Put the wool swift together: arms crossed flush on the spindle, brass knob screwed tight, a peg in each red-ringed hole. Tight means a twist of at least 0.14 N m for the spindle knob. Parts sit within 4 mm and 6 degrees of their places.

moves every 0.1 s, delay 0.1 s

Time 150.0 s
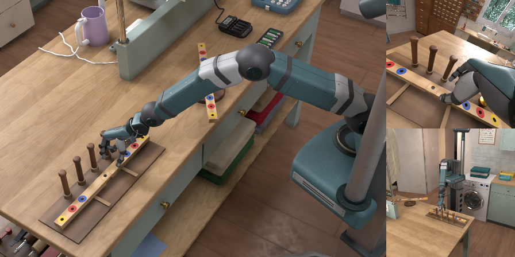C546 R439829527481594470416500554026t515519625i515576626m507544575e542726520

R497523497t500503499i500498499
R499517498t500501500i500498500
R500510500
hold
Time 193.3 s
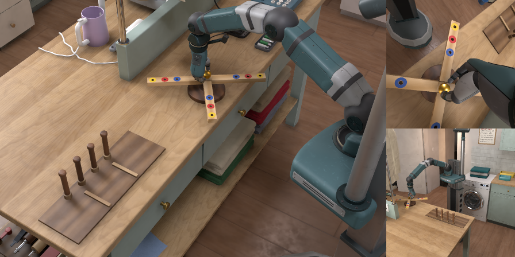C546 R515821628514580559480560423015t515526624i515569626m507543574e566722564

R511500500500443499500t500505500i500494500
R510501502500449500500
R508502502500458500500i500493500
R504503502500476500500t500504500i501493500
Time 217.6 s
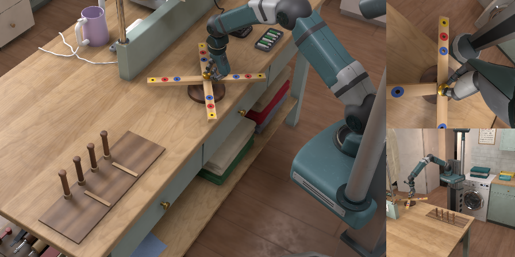C546 R519822629452580537563561452006t516532624i516562625m507544570e572715564

R500499500t499493500i499509500
Ri499504500m500500502
Rm500500502
R500499500i500498500
R500494500m499500502
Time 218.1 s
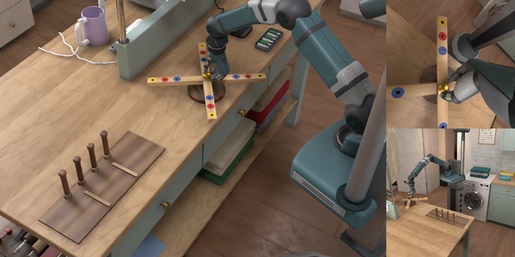C546 R519822629452580537563561451016t515525624i515569625m507543573e572715564

R500488500i500499500
R501483500
R501481500
R500484500
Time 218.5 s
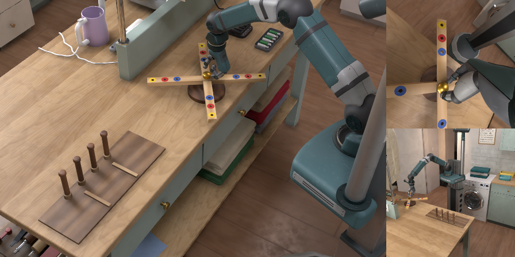C546 R519817629452579537563561451016t515525624i515568625m506543574e574712563

R500489500
R500495500
hold
hold
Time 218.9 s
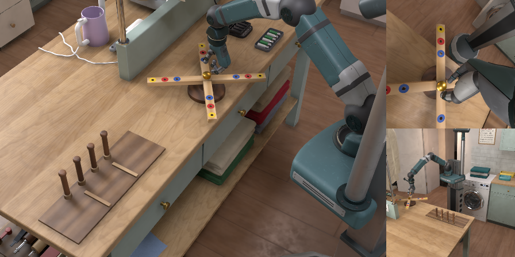C546 R519813629452580537563561451016t515525624i515568625m506543574e574710562

hold
hold
hold
R499500500
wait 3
Ri500502501m500500501
Rt499492502i500511502m500501510
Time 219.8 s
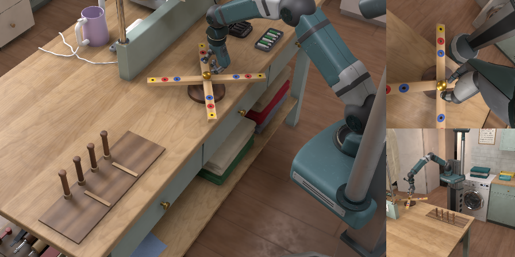C546 R519813629452580537563561451016t515525624i515569626m506543574e574710562

Rt499478502i502520502m499514535
Rt500470500i505528500m498537547
Rt501471497i506523498m499558538
Ri507517496m502544517
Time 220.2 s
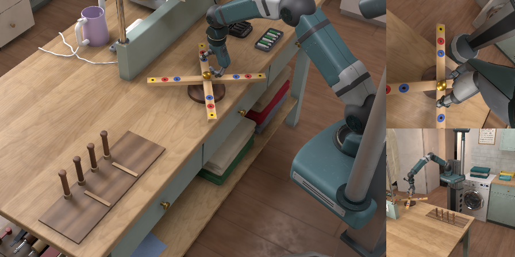C546 R519813629452580537563561451075t515497625i520598627m504577623e574710562

Rm502527502
Rm502512499
hold
hold
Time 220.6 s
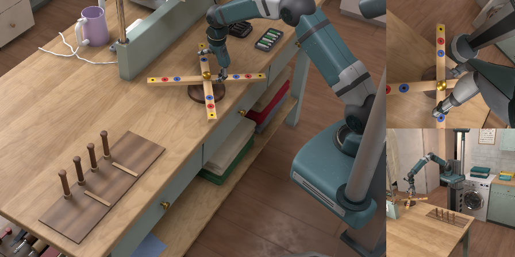C546 R519813629452580537563561451096t515488623i524601626m507605625e574710562

hold
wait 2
R501500500500496500500i500504499
R501501500501491501500t500501500i500503499m500499500
R501501501503485502500
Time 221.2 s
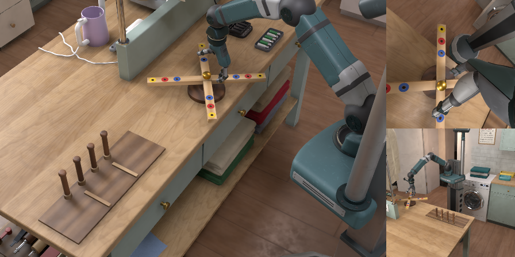C546 R519813629450579535565561455096t516488623i524604625m507606625e575710562

R501502502504479503500t500504501i500499500
R502502503506473503500t500502501m500497500
R502503503507468502500t499504501i500496500m500495500
R501502503509463502500t500509502i500496501m500497501
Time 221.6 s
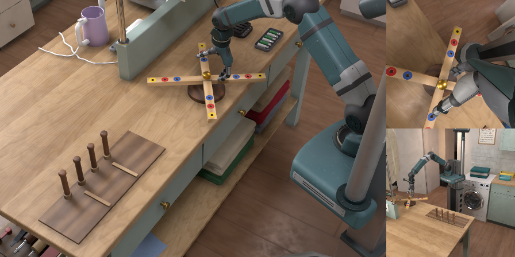C546 R519814629437575520574566486096t515491624i524602625m507603625e577708562

R500502504511459501500t500506500i500495500m500495500
R500502505512457500500t500507501i500496501m500496500
R499503505514456499500t500516502i500491501m500490500
R498502504515455497500t499500500i500499500m500499500
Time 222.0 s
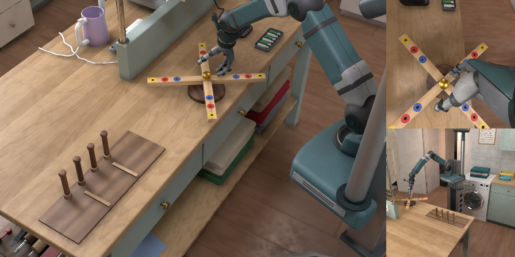C546 R518815630433574493566564540079t515502626i524595626m507596625e579706562

R498502503516455496500t500508500i500496500m500496500
R497501503516456494500t500494498i500500499m500498500
R496501503517456493500t500497499i500498500m500495500
R495501502519456492500t500498499i500498500m500495500
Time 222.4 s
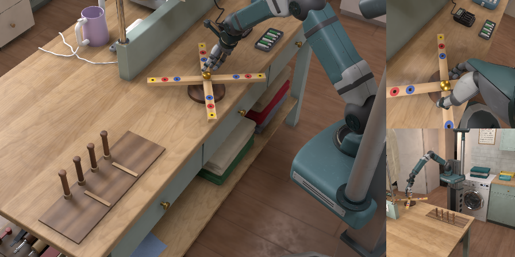C546 R518816630451583473530546584074t515503625i524592626m507592625e580706563

R495501500520456491500t500502500i500496500m500495500
R495501499521456490500i500497500m500496500
R495501499521457488500t500503500i500497500m500495500
R495502498522457487500i500497500m500496500
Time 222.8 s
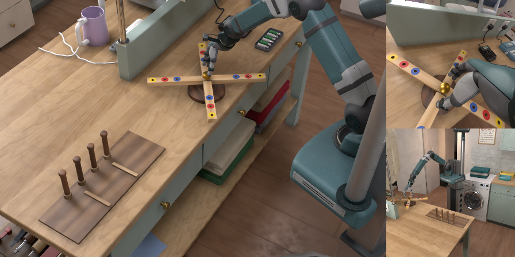C546 R517817631480595477476518595068t515505625i524589626m506586625e579706562

R495501497523458487500t500508500m500495500
R496502496524459486500t500503500i500497500m500496500
R496502495524461486500t500502500i500497500m500495500
R497503496522466486500t500502500i500497500
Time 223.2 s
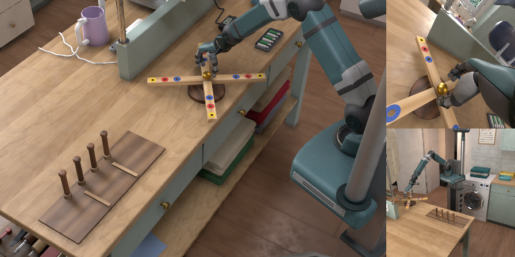C546 R516818630505600506428500570058t515510625i524585626m506581626e578705560

R498503496520471488500i500497500m500497500
R499503496517476489500t500503500i500496500
R499503497514481491500t500503500i500496500
R499507498510487494500t500503500i500496500m500499500
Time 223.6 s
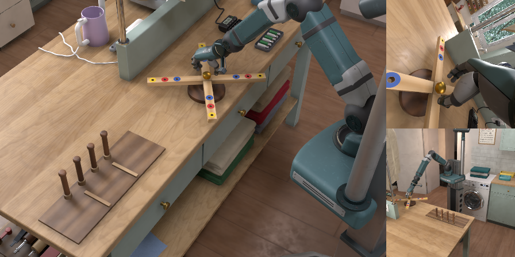C546 R516819630513593534408499540052t515512625i524581626m506578626e577705559

R499511499506492496500t500503500i500497500
R500512500t500506499i500497499m500496499
R500510500501499499500t501514498i500492499m500492498
R500507500t500504500i500495500m500495500
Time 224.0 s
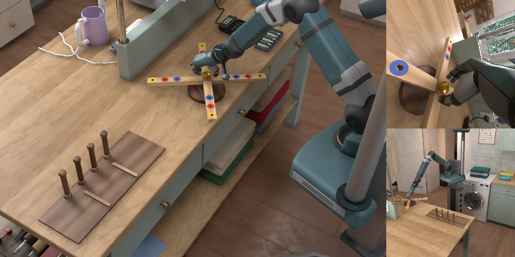C546 R516823630514591540405500533040t515519624i523576625m506574625e575707560

R500503499500500500500t500503500i500496500m500496500
Rt499501500i500496500m500497501
Rt500503500i500495500m500496500
Rt500503500m500496500
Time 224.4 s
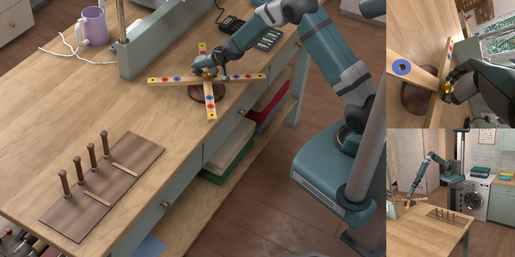C546 R516824630514591540405500532031t515523624i523569625m506569625e575707560

Rt500503500i500496500m500495500
Rt500499500i500495500m500501500
Rt500501500i500499500m500499500
Rt501514496i499494498m500493497
Rt502527491i498488496m499487495
Rt502525492
hold
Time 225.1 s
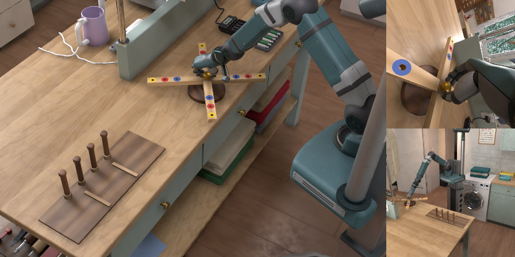C546 R516824630514591540405500532025t515526624i523566625m506566625e575707560

R500500501t502523493m500488496
R500501501
hold
R500502501499501500500t502527491i499487496m500487495
R500502502495506502500t503530489i498486495m500485494
R501502503491511504500t503534487i498484495m499483493
R501503504488515506500
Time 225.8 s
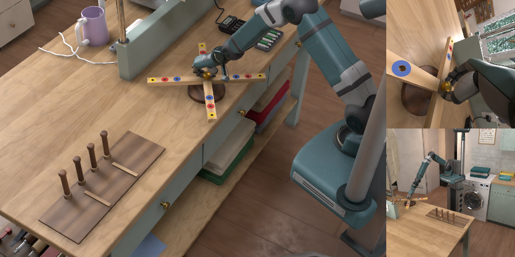C546 R516824630514593535407500537024t515527624i524565625m507566625e575708561

R501503504487516506500t505533487i498485495
R501502504488517507500
R502503504488518508500
R502503504489519509500t508534486m500484493
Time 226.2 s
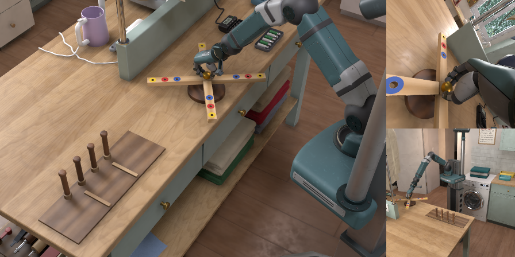C546 R516824630511598517418499557023t512527624i524564625m505566625e576709562

R502503503489520509500
R503503503490520510500
R503504503490520511500t511533487
R503503503491520511500
